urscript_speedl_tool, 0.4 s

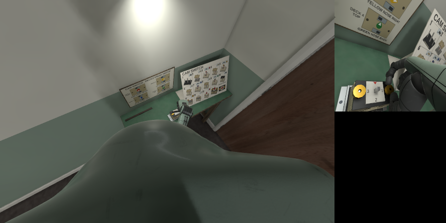R 115 892 469, 0 100 3, 9 -3 100, 1, tips 10 42 129, 35 70 132, 8 54 84, -13 50 75. Camera 965, 0 89 45, 100 0 0

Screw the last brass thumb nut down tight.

speedl(in_tool([0.000, 0.000, 0.000, 0.00, 0.00, 0.00]), a=5)
rq_move(255)
set_thumb([0.002, -0.001, 0.000])
set_index([0.000, 0.000, 0.000])
set_middle([0.000, 0.000, 0.000])
set_ring([0.000, 0.000, 0.000])
